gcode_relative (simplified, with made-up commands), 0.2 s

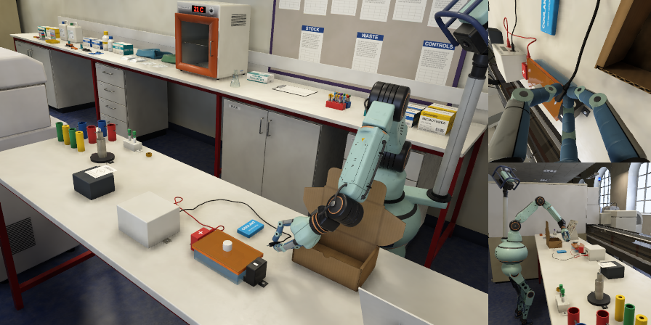R 460 -294 982, -14 -67 -73, 52 58 -63, 5, tips 0 -21 145, 4 1 146, -6 1 147. Base. Camera 1448 -126 1697, -87 -26 -41, -31 95 5

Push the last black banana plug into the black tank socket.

G91 G1 X3.0 Y-2.4 Z-4.9 A-2.6 B5.2 C3.9 S19.7
